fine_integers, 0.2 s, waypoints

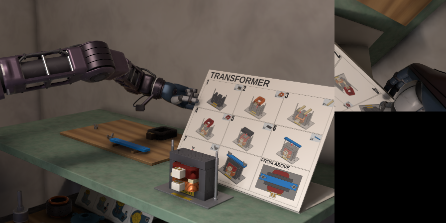R 696 -174 175, 28 -96 6, 85 22 -48, 15, tips 13 26 104, 20 53 105, 5 53 105, -8 34 56, -18 33 50. Base. Camera -73 -1319 454, 49 84 -22, 87 -50 1
69643,-17441,17464,6435,15677,-13976,1470,1271,2576,10436,1982,5294,10502,538,5318,10536,-792,3414,5562,-1762,3296,4992,0,0,0

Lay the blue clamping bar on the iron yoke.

68218,-13264,17138,7199,16411,-13460,3777,1272,1412,10433,1981,6446,10499,540,6473,10534,-792,3377,5519,-1743,3301,5010,-4,-15,-7
